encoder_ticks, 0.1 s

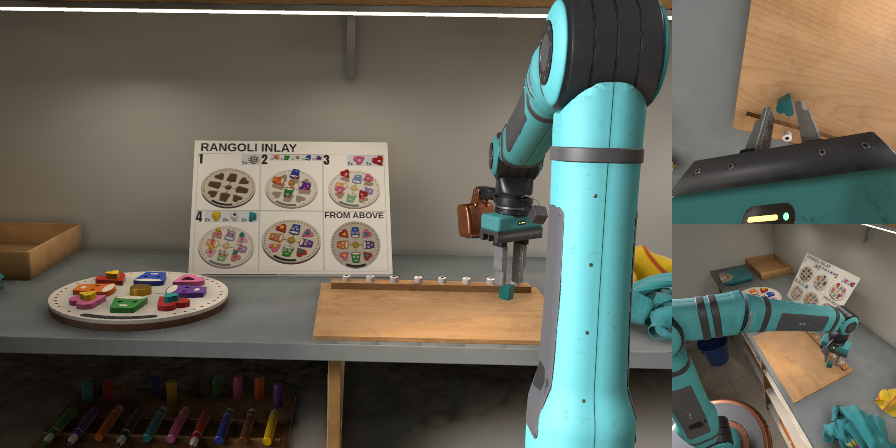R joints -19 -2 114 0 68 -35, 583 181 48, 0 0 -100, -81 58 0, 31. Camera -779 -64 404, 90 39 -19, 40 -92 2
1830,2024,3345,2045,2820,1647,31

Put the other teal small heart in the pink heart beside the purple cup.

1829,2028,3354,2045,2808,1648,28
